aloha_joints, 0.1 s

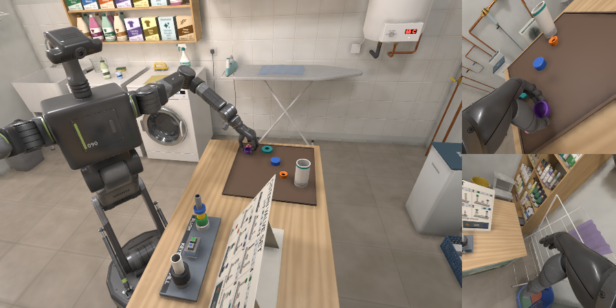R joints 112 42 -70 78 -103 97 -147, 542 -268 1320, 0 0 -100, 100 0 0, 96, tips 15 -12 123, 21 106 124, 4 106 125, -13 107 122, -28 104 102. L joints 91 127 -119 111 54 -31 38, 181 625 885, 0 0 -100, -82 -57 0, 36, tips 15 -18 125, 24 -67 126, 6 -70 126, -10 -40 66, -21 -39 60. Torso joints 349. Base. Camera 1071 -82 1654, -68 46 -57, 59 80 -6
[1.594, 2.215, -2.075, 1.932, 0.949, -0.547, 0.670, 0.37, 0.015, -0.018, 0.125, 0.024, -0.067, 0.126, 0.006, -0.070, 0.126, -0.010, -0.040, 0.066, -0.021, -0.039, 0.060, 1.959, 0.740, -1.218, 1.358, -1.801, 1.692, -2.573, 1.00, 0.015, -0.012, 0.123, 0.021, 0.106, 0.124, 0.004, 0.106, 0.125, -0.013, 0.107, 0.122, -0.028, 0.104, 0.102, 0.349, 0.000, 0.000, 0.000]

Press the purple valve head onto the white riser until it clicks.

[1.584, 2.230, -2.009, 1.989, 0.975, -0.612, 0.661, 0.20, 0.017, -0.037, 0.121, 0.023, -0.061, 0.124, 0.006, -0.061, 0.123, -0.010, -0.040, 0.065, -0.021, -0.039, 0.058, 1.961, 0.739, -1.217, 1.355, -1.800, 1.694, -2.575, 1.00, 0.015, -0.012, 0.123, 0.021, 0.106, 0.124, 0.004, 0.106, 0.125, -0.013, 0.107, 0.122, -0.028, 0.104, 0.102, 0.348, 0.000, 0.000, 0.000]
